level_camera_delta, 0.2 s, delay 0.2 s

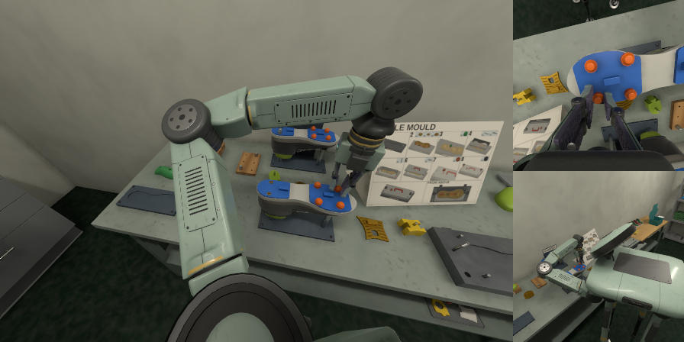R 226 359 302, 0 100 0, -92 0 39, 17. Base. Head -12 45. Camera 1350, 0 71 71, 100 0 0

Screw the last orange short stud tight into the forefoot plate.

R500500500500559500515 B500500500 E499500
